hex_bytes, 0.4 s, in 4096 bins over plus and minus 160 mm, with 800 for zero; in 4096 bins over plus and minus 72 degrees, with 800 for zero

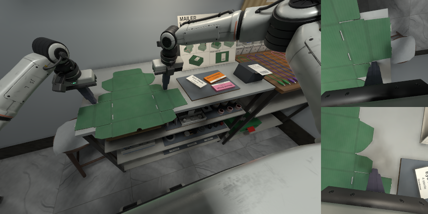R 25 394 488, -5 98 17, 96 0 29, 0. L -327 394 381, -5 98 18, -96 0 -29, 0. Base. Head -18 49. Camera 408, 0 76 66, 100 0 0

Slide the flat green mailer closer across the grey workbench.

6467D07A3800800800FFF9BC8087A5800800800FFF800800800800800
